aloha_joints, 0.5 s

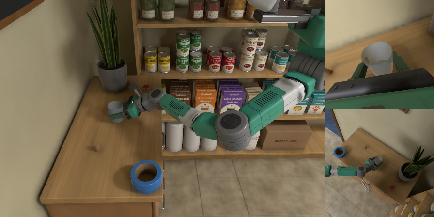R joints -35 70 96 87 -7 -46 105, 722 -130 39, 90 -16 -40, -18 -98 0, 66. Torso joints 312. Base. Camera 525 720 696, -2 -80 -60, -100 3 -1
[-0.618, 1.220, 1.673, 1.527, -0.125, -0.795, 1.838, 0.60, 0.312, 0.000, 0.000, 0.000]

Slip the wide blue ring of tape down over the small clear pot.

[-0.618, 1.219, 1.673, 1.526, -0.123, -0.794, 1.837, 1.00, 0.312, 0.000, 0.000, 0.000]
